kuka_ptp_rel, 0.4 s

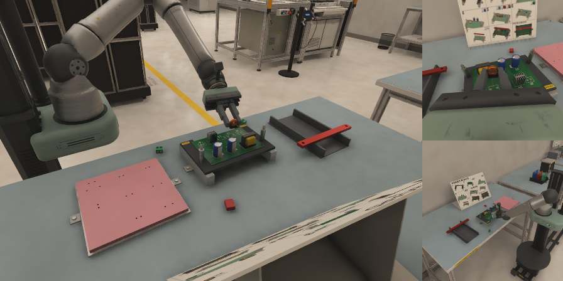R joints -27 58 -57 120 -56 30 -39, 414 -342 96, -17 -92 -36, -98 19 -1, 25. Torso joints 519. Base. Camera 31 -851 460, 43 70 -56, 86 -51 2

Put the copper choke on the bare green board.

PTP_REL {A1 -9.86, A2 18.53, A3 -5.92, A4 4.89, A5 -13.24, A6 -10.27, A7 23.78}
GRIP(19.9)
